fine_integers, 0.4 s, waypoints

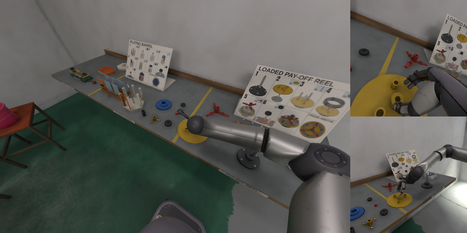R 503 151 61, 17 38 -91, 92 -39 0, 39, tips 13 13 104, 20 65 105, 5 65 105, -8 34 56. Base. Head 32 48. Camera 118 41 549, 57 35 -74, 52 -85 0
50293,15132,6144,-23879,-15813,-5215,3888,1275,1341,10441,1976,6480,10536,519,6497,10531,-841,3365,5554,0,0,0,5510,8360

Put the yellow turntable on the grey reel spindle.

50165,15245,4390,-23699,-15887,-5172,3920,1289,1319,10442,1973,6499,10537,516,6562,10508,-841,3363,5635,5,1,0,5510,8360
